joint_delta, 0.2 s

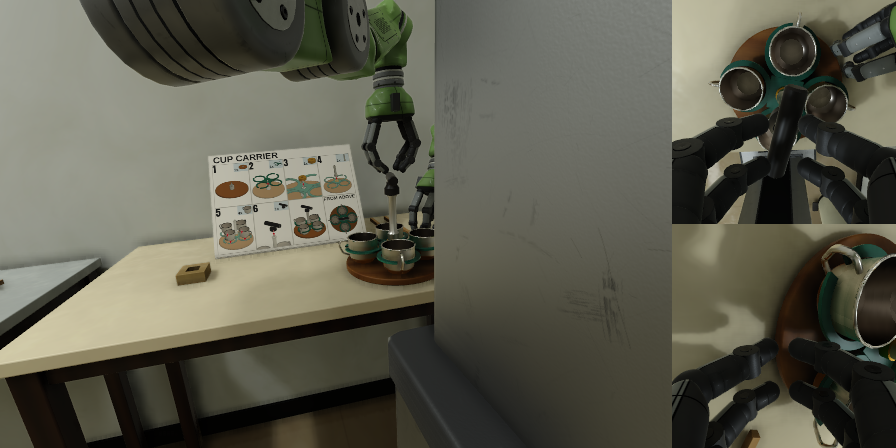R joints 10 20 20 57 143 147 -4, 517 -183 850, -23 39 -89, -45 77 45, 7, tips 19 -11 147, 18 11 147, -18 11 147, -18 -12 147. L joints -36 -2 87 25 123 144 -116, 455 -76 1021, 0 0 -100, -10 -100 0, 20, tips 19 17 146, 18 -19 146, -18 -18 147, -18 19 146. Torso joints 760. Base. Camera -164 175 1080, 95 -19 -26, -22 -97 -8

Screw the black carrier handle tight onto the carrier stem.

R500500501497502497502500t500500500i500500500m500500500r500500500 L501510458557456557734508t500505500i500497500m500495500r500504500 B500500500
